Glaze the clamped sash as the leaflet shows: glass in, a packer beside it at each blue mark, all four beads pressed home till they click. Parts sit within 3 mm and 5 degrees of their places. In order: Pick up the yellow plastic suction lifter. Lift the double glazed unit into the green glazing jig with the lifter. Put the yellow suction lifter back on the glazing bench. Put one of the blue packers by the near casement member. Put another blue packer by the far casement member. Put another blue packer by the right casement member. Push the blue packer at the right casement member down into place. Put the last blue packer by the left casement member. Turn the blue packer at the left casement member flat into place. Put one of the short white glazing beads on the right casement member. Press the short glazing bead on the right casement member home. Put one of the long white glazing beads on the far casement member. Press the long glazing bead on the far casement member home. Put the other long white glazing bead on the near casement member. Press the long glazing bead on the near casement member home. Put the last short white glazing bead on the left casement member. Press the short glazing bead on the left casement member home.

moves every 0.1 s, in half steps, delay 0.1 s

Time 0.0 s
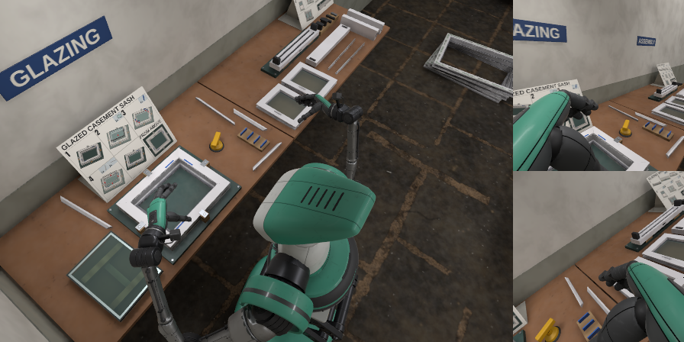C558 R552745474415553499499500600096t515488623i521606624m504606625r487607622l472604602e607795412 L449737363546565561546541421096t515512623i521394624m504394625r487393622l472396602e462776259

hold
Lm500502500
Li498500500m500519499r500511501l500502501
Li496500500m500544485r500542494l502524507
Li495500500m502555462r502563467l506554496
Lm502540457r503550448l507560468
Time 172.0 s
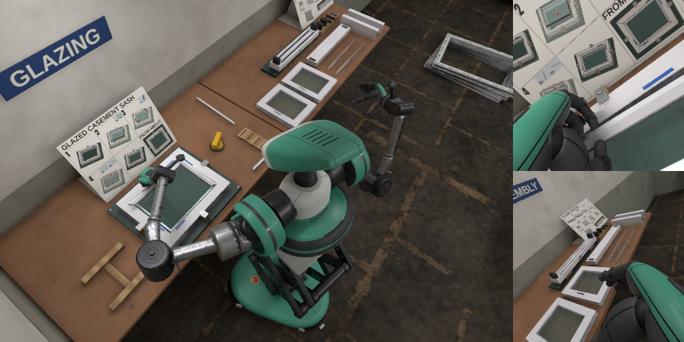C558 R616745500423553536542500591096t515488623i521606624m504606625r487607622l472604602e639795421 L408801415499600500582500443004t518467606i519440607m506455563r490457556l478458551e437740316

hold
L496502511499500504500t502490495
L492506521500498508500
L491508525502498509500
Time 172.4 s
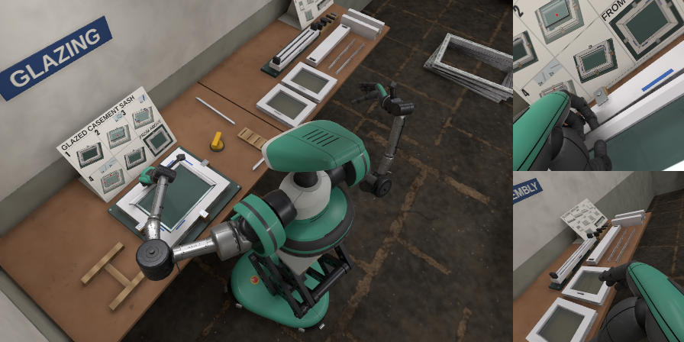C558 R616745500423553536542500591096t515488623i521606624m504606625r487607622l472604602e639795421 L408801416498600500582502443004t518467606i519440607m506455563r490457556l478458551e437740317

L491508523502498509500
L495510517
L498512510
L499510506
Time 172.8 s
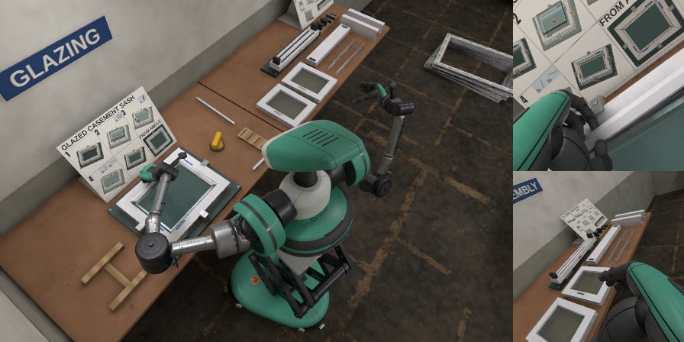C558 R616745500423553536542500591096t515488623i521606624m504606625r487607622l472604602e639795421 L406803421493600501583506444004t519467606i519440607m506455563r490457556l478458551e435740322

L501506506
L503502507
L505500505
L504500503
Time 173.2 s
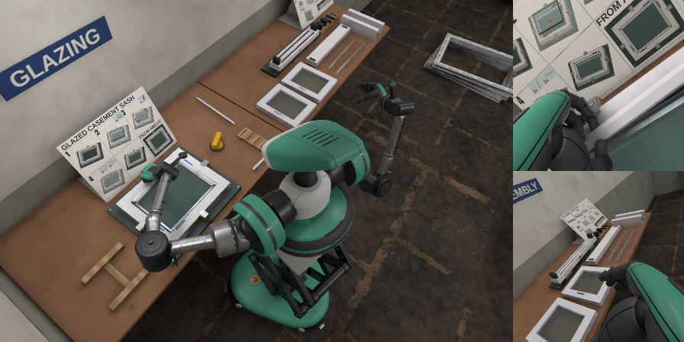C558 R616745500423553536542500591096t515488623i521606624m504606625r487607622l472604602e639795421 L406805422493600501583506444004t519467606i519440607m506455563r490457556l478458551e435741324

hold
hold
Lt500493496i501507497
Lt500498499i500502499
Lt500501500i500499500
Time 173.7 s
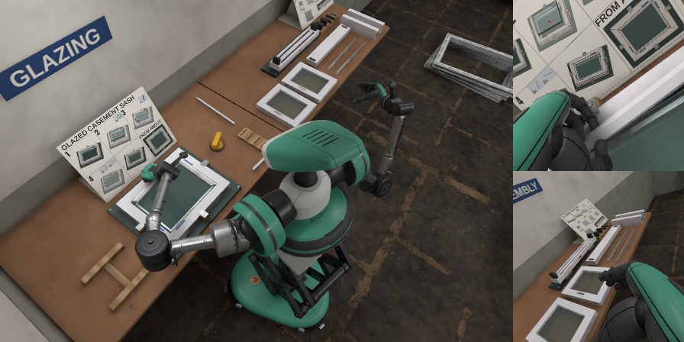C558 R616745500423553536542500591096t515488623i521606624m504606625r487607622l472604602e639795421 L407805422493600501583506444004t519467606i519440607m506455563r490457556l478458551e435741324

Lt500502500
Lt500503500i500497500
Lt500503500i500496500m500501502r500501502l500501501
Lt499503500i499496500m500501505r500502504l500502504
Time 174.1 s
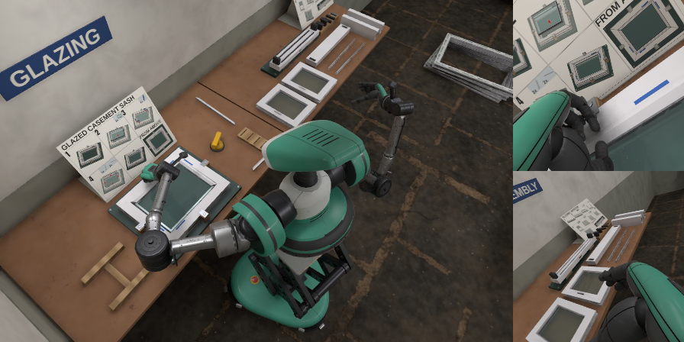C558 R616745500423553536542500591096t515488623i521606624m504606625r487607622l472604602e639795421 L407805422493600501583506444008t519469606i519438607m506455563r490457556l478458551e435741324

Lm500500506r500504505l501502505
Lm500500506r500501505l501501503
Li499500500m500500505r500500504l501500502
L500500500502500502500m500501505r500500504l500500502
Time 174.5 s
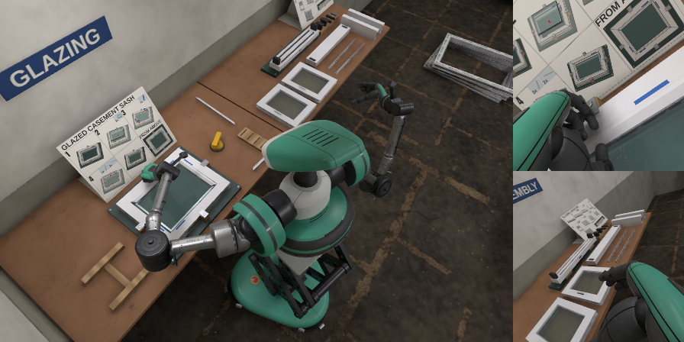C558 R616745500423553536542500591096t515488623i521606624m504606625r487607622l472604602e639795421 L407805422493600501583506444011t518471606i518435607m506455570r490460562l478460556e435741324

L498498502507504505500r500501503
L496496501514506511500r500500502l500500502
L496496501520504520500r500500501
L498498502522500525500r500500501
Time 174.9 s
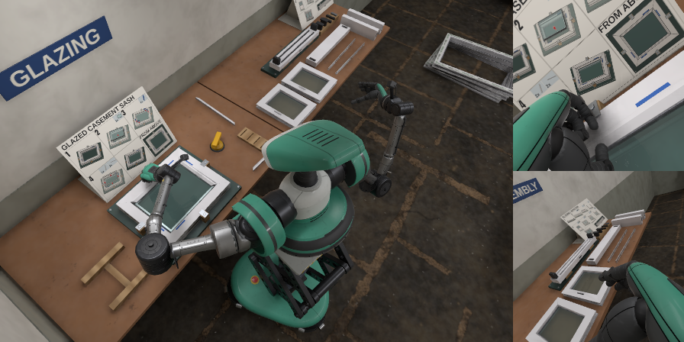C558 R616745500423553536542500591096t515488623i521606624m504606625r487607622l472604602e639795421 L406804423485598510580518443011t518471606i518435607m506456574r490460565l478460558e436742320

L499500504513500517500l501500501
L497502506505500507500
L495502507l500501501
L495504507
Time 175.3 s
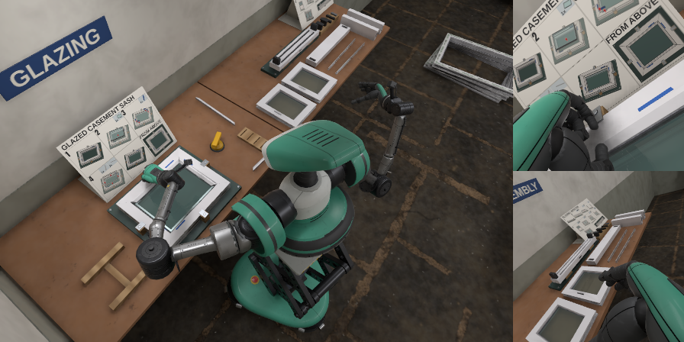C558 R616745500423553536542500591096t515488623i521606624m504606625r487607622l472604602e639795421 L405804424477596516579528445011t518471606i518435607m506456574r490460566l479460559e436743319

L497502506
L497502504
L496496501l501500500
L493490503
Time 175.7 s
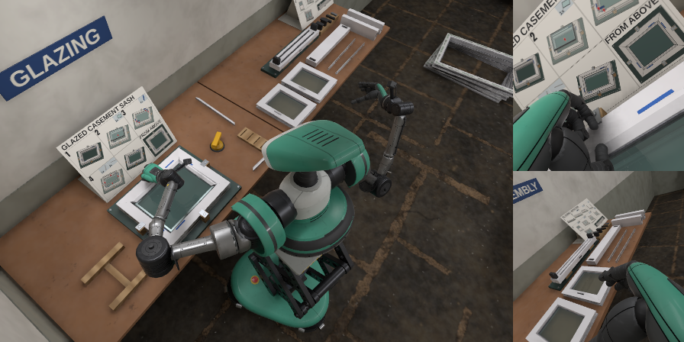C558 R616745500423553536542500591096t515488623i521606624m504606625r487607622l472604602e639795421 L404805425477596516579527445011t518472606i518435607m506456574r490460566l478461560e436743321

L489488506
L484490507
L489500504
L496510501
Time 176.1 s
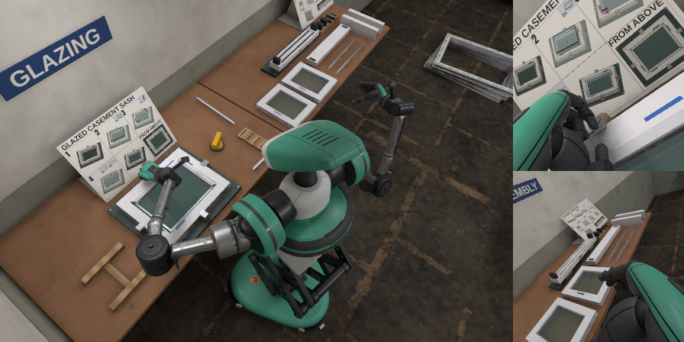C558 R616745500423553536542500591096t515488623i521606624m504606625r487607622l472604602e639795421 L402803426477596516579527445011t518472606i518435607m506456574r490460566l479461560e436743321

L500518500
L500520500
L500526500t500500501
L498528500t500501503e498502510
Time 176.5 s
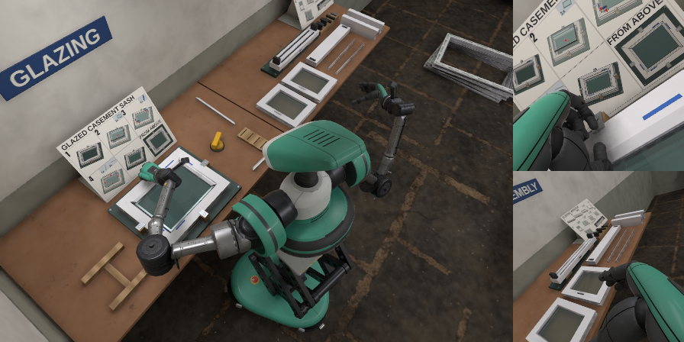C558 R616745500423553536542500591096t515488623i521606624m504606625r487607622l472604602e639795421 L402805426477596516579528445009t517470604i518435607m506456574r490460566l479461560e435743322

L496528499e498502508
Lt501504505e498504508
Lt502505505
Lt502506506
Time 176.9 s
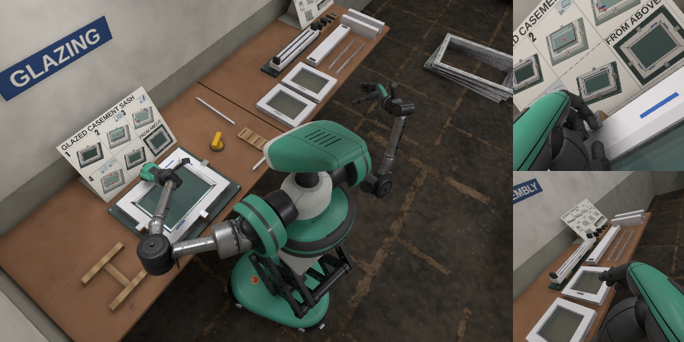C558 R617745500423553536542500591096t515488623i521606624m504606625r487607622l472604602e639795420 L402805426477596516578528445007t516468602i518435607m506456574r490460566l479461560e435743322

Lt503506507
L494528501t503507507
L494532501t503507508
Lt503508508
Lt504508508
Lt504509509
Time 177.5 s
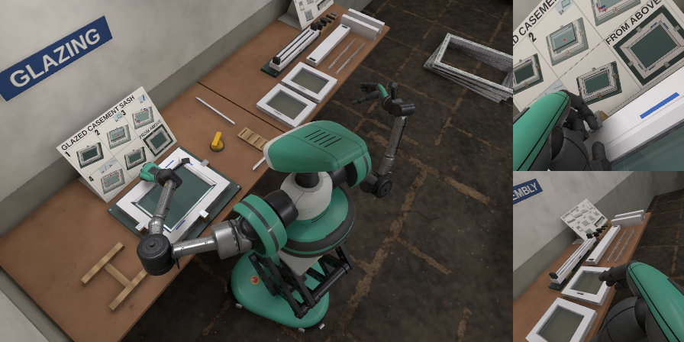C558 R617745500423553536542500591096t515488623i521606624m504606625r487607622l472604602e639795421 L402805426478596516578528444008t516469603i518435607m506456574r490460566l479461560e435743323

hold
Lt505510509
Ri499500500m500493500r500499500
Ri497500500m500467494r500480501l501492504 Lt505511508
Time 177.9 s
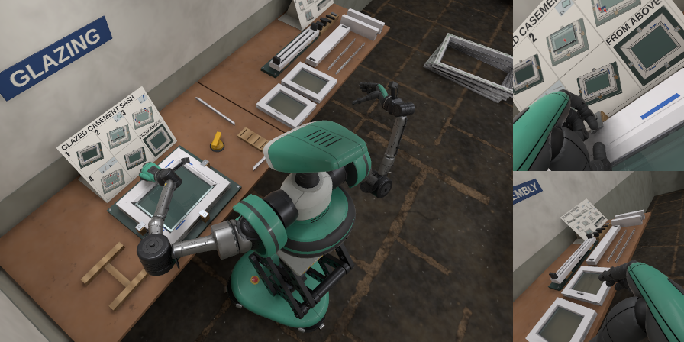C558 R617745500423553536542500591096t515488623i521606624m504606625r487607622l472604602e639795421 L402805426478596516578528444009t516469605i518435607m506456574r490460566l479461560e435743323

Ri495500500m501445473r501448487l503463506 Lt505511508
Ri495500500m502450457r502438457l507439486
Rm502473461r502460447l506448460 Lt506511507
Rl504475456 Lt506512507
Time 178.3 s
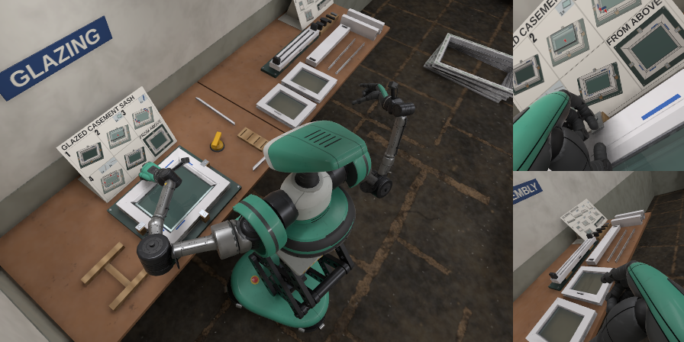C558 R617745500423553536542500591073t515488623i516605624m505547590r489544593l477551599e639795421 L402804426478596516578528444009t517470606i518435607m506456574r490460566l479461560e435743322

Rm500498493r501499488l500497475
Rm500500495r500500498l501500492
Rr500500498l501500498
Rr500500498l500500496 Lt506511506
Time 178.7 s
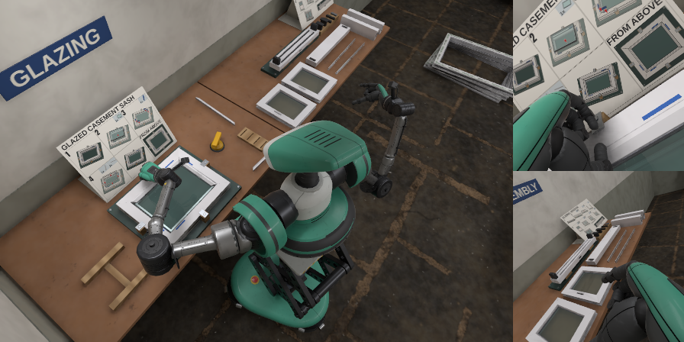C558 R617745500423553536542500591072t515488623i515605624m506543576r490540569l479539563e639795421 L402804426478596516578528444010t517471606i518435607m506456574r490460566l479461560e435743322

Rr500500498
Rr500500498l500500498 L498536500
L498518500
L498494500t506511506
L500460502504500503500
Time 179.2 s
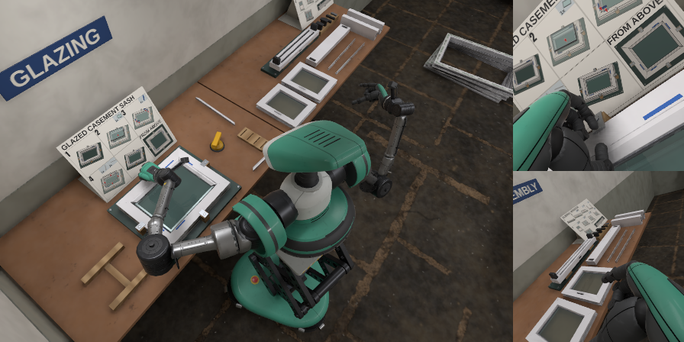C558 R616745500423553536542500591072t515488623i515605624m506544575r490540566l479539560e639795421 L402803426478596516579527444013t520474608i518435607m506456574r490460566l479461560e435742322

L502424500511500506500t503508502
L503402496523498509500t497496498
L503402494529498508500t495491496
L502406498533498508500
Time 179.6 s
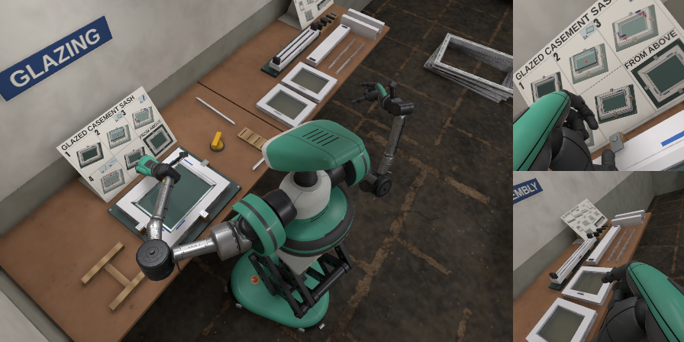C558 R616745500423553536542500591072t515488623i515605624m506544575r490540566l479539560e639795421 L402788426474593526578536448018t521478610i518435607m506456574r490460566l479461560e437741317

L501408504535498509500t498495498
L503410507535498509500t499498499
L503410507533498508500
L504408509533498507500
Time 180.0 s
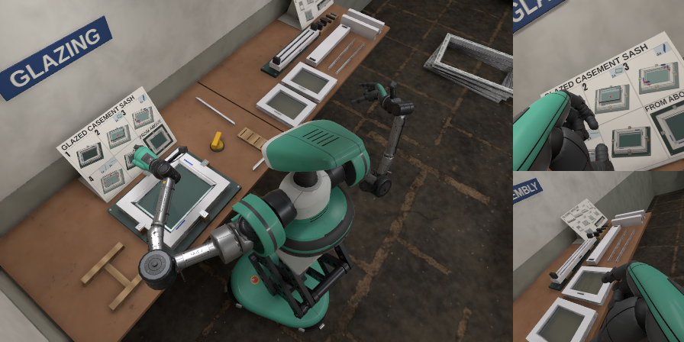C558 R616745500423553536542500591072t515488623i515605624m506544575r490540566l479539560e639795421 L402768428469582547576552460011t518471607i518435607m506456574r490460566l479461560e440740310

L504408509535500507500
L504410509535500509500
L504412509535500509500
L504410511535500507500
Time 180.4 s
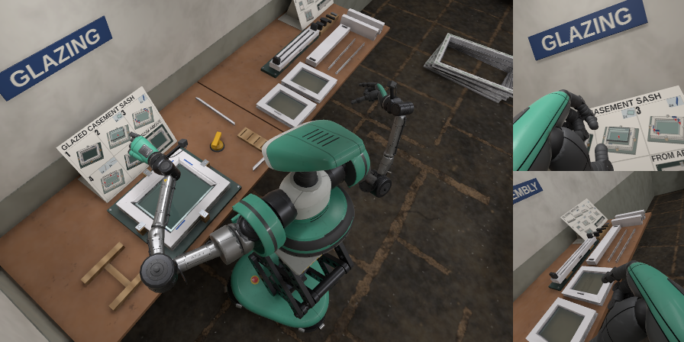C558 R616745500423553536542500591072t515488623i515605624m506544575r490540566l479539560e639795421 L403748430464566566573564475011t517471606i518435607m506456574r490460566l479461560e441740308

L502410511535500507500e495490505
L502420509531500506500e495486507
L502430509527500505500
L503448507520500504500
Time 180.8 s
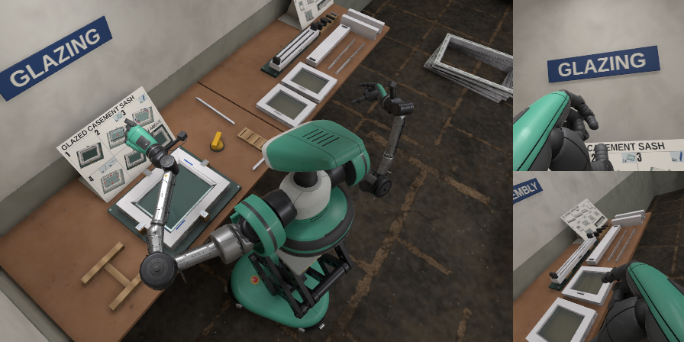C558 R616745500423553536542500591072t515488623i515605624m506544575r490540566l479539560e639795421 L404730433462548579570571491011t517471606i518435607m506456574r490460566l479461560e441738308

L503462505516500503500
L502478502
hold
hold
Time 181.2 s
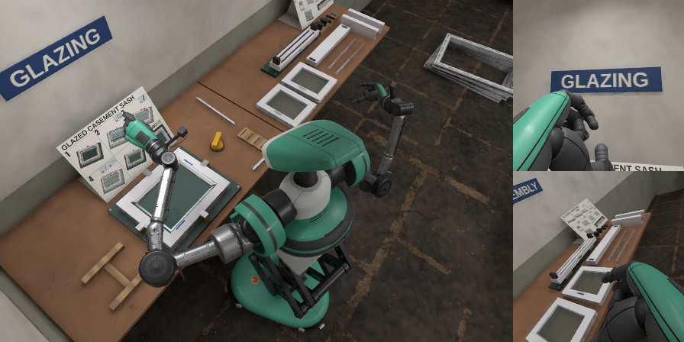C558 R616745500423553536542500591072t515488623i515605624m506544575r490540566l479539560e639795421 L404722434461540583569572498011t517471606i518435607m506456574r490460566l479461560e440737310

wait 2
B500500502
B501500511
B504500525
B506500540
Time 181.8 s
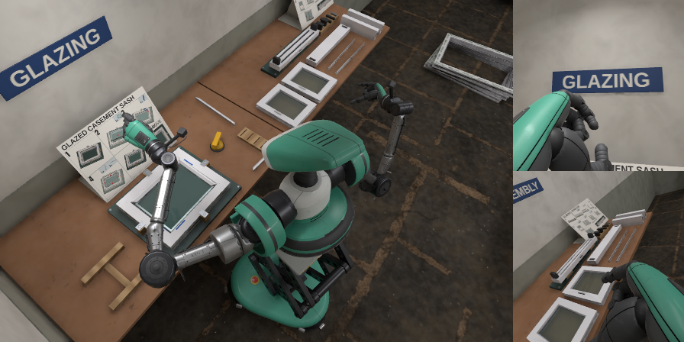C558 R614745501423553535541500591072t515488623i515605624m506544575r490540566l479539560e638795422 L403722432460540583569572499011t517471606i518435607m506456574r490460566l479461560e441737309

B507500552
B508500562
B510501569
B510501574
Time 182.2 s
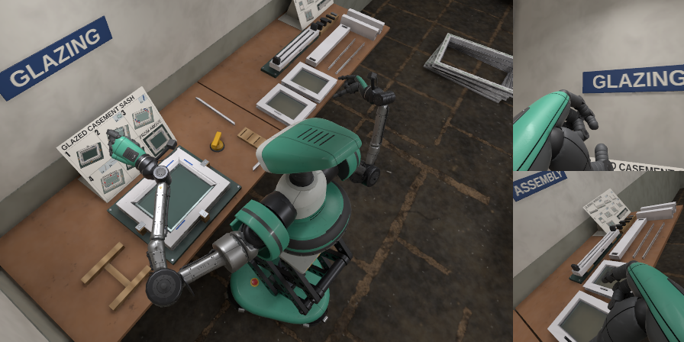C558 R589745511418553521525500597072t515488623i515605624m506544575r490540566l479539560e623795439 L392722408447540575568572510011t517471606i518435607m506456574r490460566l479461560e452737290

B510501575
L498500500 B510501573
B509501567
B508500558
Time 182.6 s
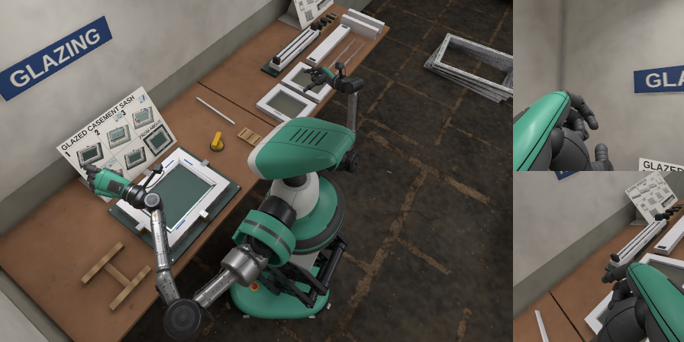C558 R558745517415553506506500600072t515488623i515605624m506544575r490540566l479539560e608795451 L384722378434540563565572523011t517471606i518435607m506456574r490460566l479461560e463737276

B506500546
B505500532
B502500517
hold
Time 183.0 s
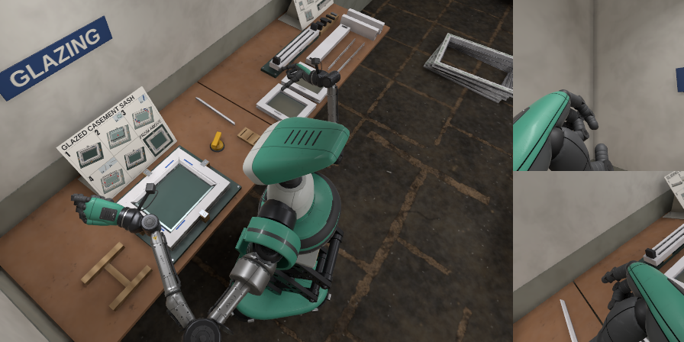C558 R535745518415553494492500600072t515488623i515605624m506544575r490540566l479539560e594795459 L383722356426540554561572532011t517471606i518435607m506456574r490460566l479461560e475737266

hold
hold
hold
hold
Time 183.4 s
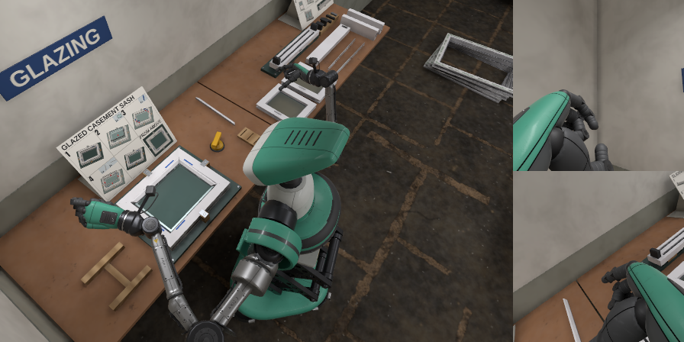C558 R534745518415553493491500600072t515488623i515605624m506544575r490540566l479539560e593795460 L383722354425540553561572532011t517471606i518435607m506456574r490460566l479461560e476737265

hold
hold
hold
hold
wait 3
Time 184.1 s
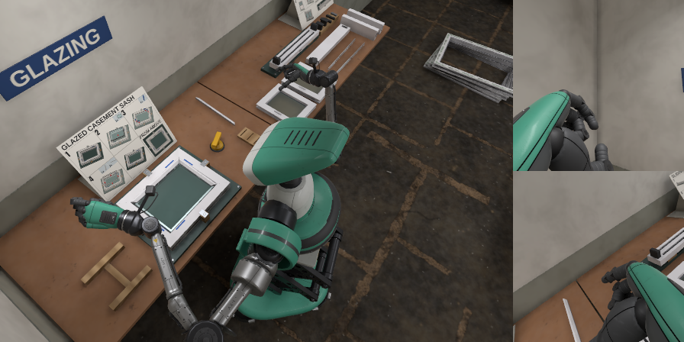C558 R534745518415553493492500600072t515488623i515605624m506544575r490540566l479539560e593795460 L383722355425540553561572532011t517471606i518435607m506456574r490460566l479461560e476737265

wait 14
R498498502500500498500i500498501
R490494510502502492500t500506502i500488502
R480488520501506484500t500511501i500483499
R470482529505510474500t500511501i500487497
R463478534508514469500t500510499i500490489
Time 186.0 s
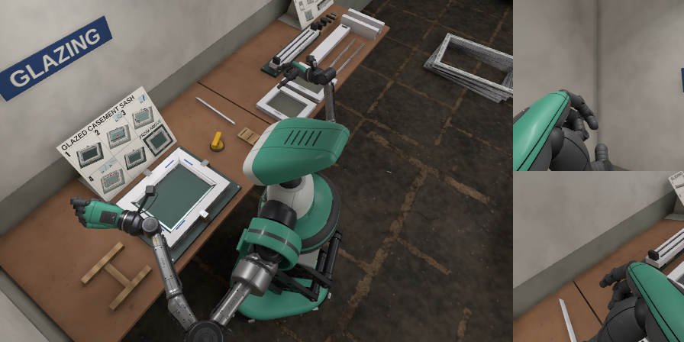C558 R532744520419558495493500600060t515493625i515593625m506544575r490540566l479539560e595791464 L383722355425540553561572532011t517471606i518435607m506456574r490460566l479461560e476737265

R461478535510516467500t500509495i501489484
R459480533512516468500t500511489i501489487
R457482532514516470500t500512484i501490494
R455484534514518470500t500510487i501490499
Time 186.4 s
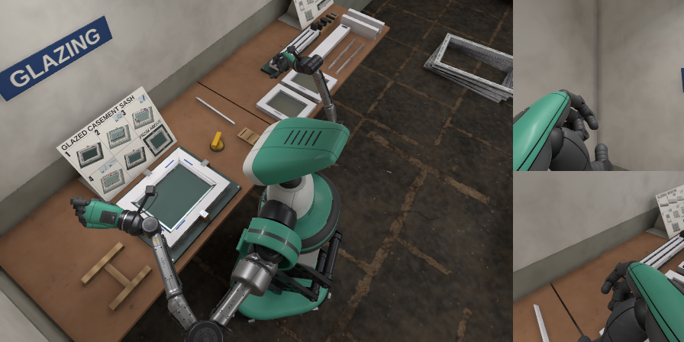C558 R525741528434575506503494600037t516508620i516577609m506544575r490540566l479539560e598777476 L383722355425540553561572532011t517471606i518435607m506456574r490460566l479461560e476737265

R448488535516520471500t501511492i501495499
R442492536519520473500t502509497i501495499
R433498538521522478500t501507500i500499500
R427506541520524480500t500503499i501493498m500500498r500500499l500500499
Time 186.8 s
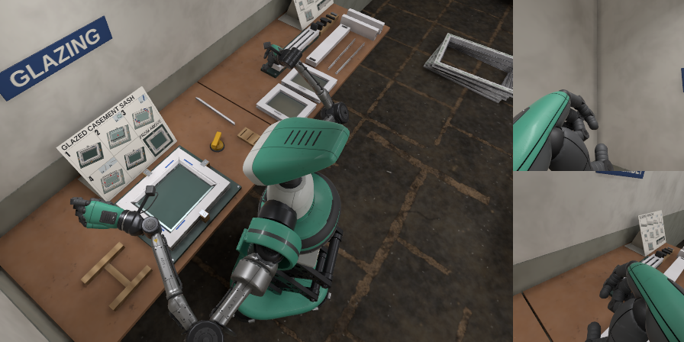C558 R515739536453585523513481597019t517522606i517569607m506544574r490540566l479539560e594762488 L383722355425540553561572532011t517471606i518435607m506456574r490460566l479461560e476737265

R415522536519524485500t499497500i500498500m501500500r501500500
R408538531518524493500t500501500m500500501r500500501
R410556521512522502500t501503500m500500501r500500501
R417568510504518509500
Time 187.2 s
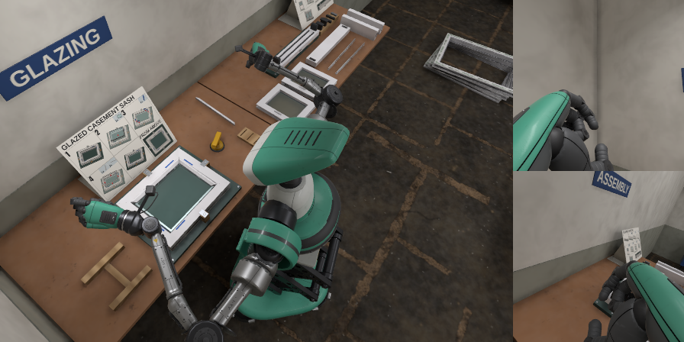C558 R499743544468586541526467591016t516523606i518565607m507544574r491540566l478539559e584748497 L383722355425540553561572532011t517471606i518435607m506456574r490460566l479461560e476737265

R423576497493516513500t500507497i501493497m500500498r500500498
R431580491485514513500t500501500i500501500m499500500r500500499
R436582485480514510500m500500501
R438584484472512507500i499504502m500500501r500500501l500500501
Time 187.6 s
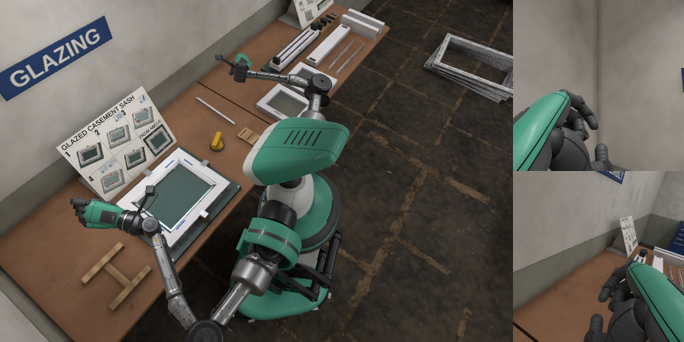C558 R482759545467585542540472587008t517530605i518562606m506543573r490540565l478539559e572740501 L383722355425540553561572532011t517471606i518435607m506456574r490460566l479461560e476737265

R440580484467512502500
R442576485466512495500
R445570487467512490500e409460495
R451568488469512484500e409460488
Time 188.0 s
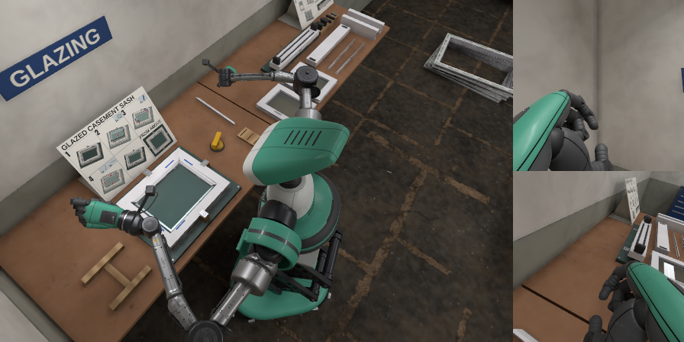C558 R469777542470592526548491587012t517528606i517566608m506543574r490540566l478539560e556732503 L383722355425540553561572532011t517471606i518435607m506456574r490460566l479461560e476737265

R457564490473512481500e402466481
R465566491476512477500e399476474
R472568497479514473500e394490467
R478570498481514472500
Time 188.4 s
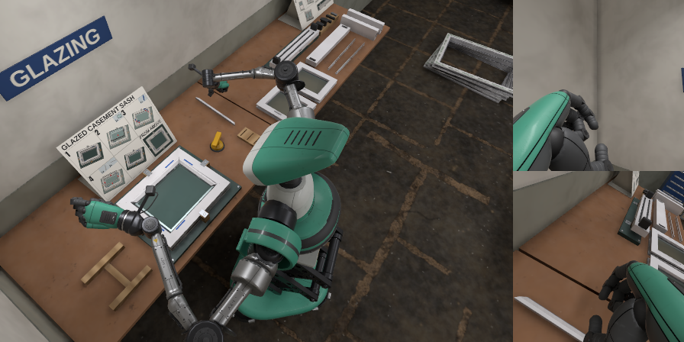C558 R461792539485598509556501583012t517528606i517566608m506543574r490540566l478539560e536725499 L383722355425540553561572532011t517471606i518435607m506456574r490460566l479461560e476737265

R486574497489508482500
R493572497496504491500
R498556500
R498540500
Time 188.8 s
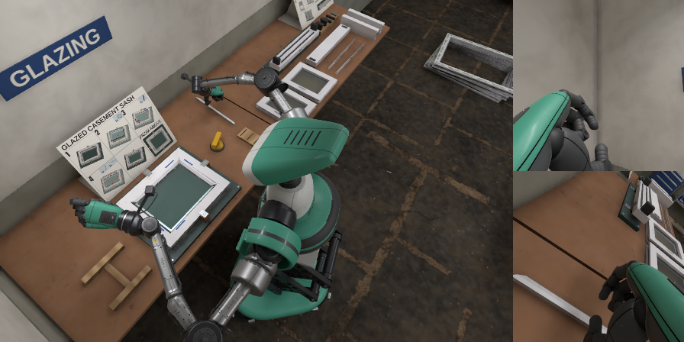C558 R458809538500600500562500578012t517528606i517566608m506543574r490540566l478539560e518731494 L383722355425540553561572532011t517471606i518435607m506456574r490460566l479461560e476737265

R500522500
hold
hold
hold
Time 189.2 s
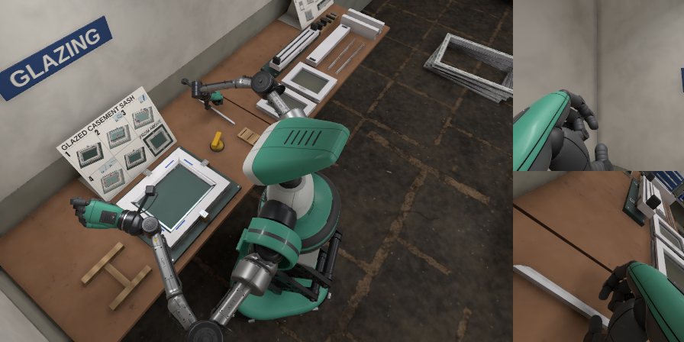C558 R458813538500600500562500578012t517528606i517566608m506543574r490540566l478539560e517733493 L383722355425540553561572532011t517471606i518435607m506456574r490460566l479461560e476737265

hold
R506506499
R511516496
R515520497500502498500
R515520497e500500500
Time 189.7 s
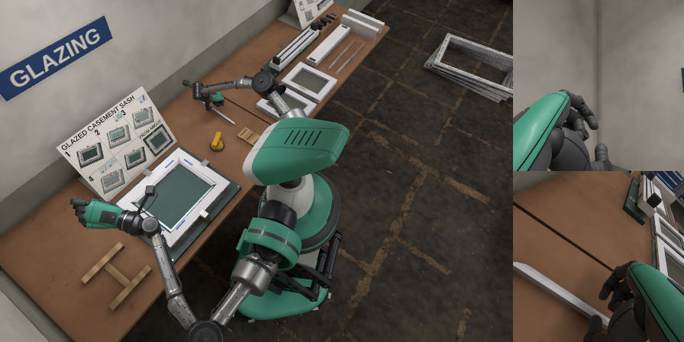C558 R460815538500600500562500578012t517528606i517566608m506543574r490540566l478539560e518733494 L383722355425540553561572532011t517471606i518435607m506456574r490460566l479461560e476737265

R513518496498502500500e502498500
R511518496e500496500
R509520498500502500500
R502518498
